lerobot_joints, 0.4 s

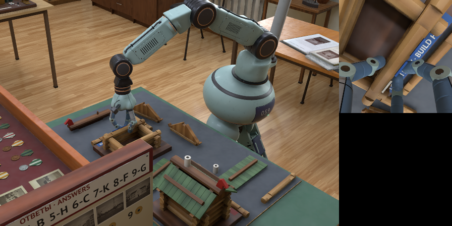R joints 106 57 71 17 55 64, -172 -618 81, 10 -4 -99, -100 -2 -9, 23, tips 0 -26 147, 12 12 144, -12 11 143. Torso joints 272. Base. Camera 888 -1419 965, -61 60 -53, 69 72 2
{"j1.pos": 105.6, "j2.pos": 57.1, "j3.pos": 70.5, "j4.pos": 16.6, "j5.pos": 55.1, "j6.pos": 63.6, "grip.pos": 16, "thumb_x.pos": 0.0, "thumb_y.pos": -25.8, "thumb_z.pos": 147.0, "index_x.pos": 12.2, "index_y.pos": 12.5, "index_z.pos": 144.1, "middle_x.pos": -11.7, "middle_y.pos": 10.6, "middle_z.pos": 142.9, "t1.pos": 272.1, "forward.pos": 0.0, "left.pos": 0.0, "turn_left.pos": 0.0}

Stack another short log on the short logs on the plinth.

{"j1.pos": 105.6, "j2.pos": 56.9, "j3.pos": 70.4, "j4.pos": 16.6, "j5.pos": 55.4, "j6.pos": 63.7, "grip.pos": 28, "thumb_x.pos": 0.0, "thumb_y.pos": -28.0, "thumb_z.pos": 147.0, "index_x.pos": 24.0, "index_y.pos": 15.0, "index_z.pos": 146.2, "middle_x.pos": -24.5, "middle_y.pos": 14.2, "middle_z.pos": 146.1, "t1.pos": 272.1, "forward.pos": 0.0, "left.pos": 0.0, "turn_left.pos": 0.0}
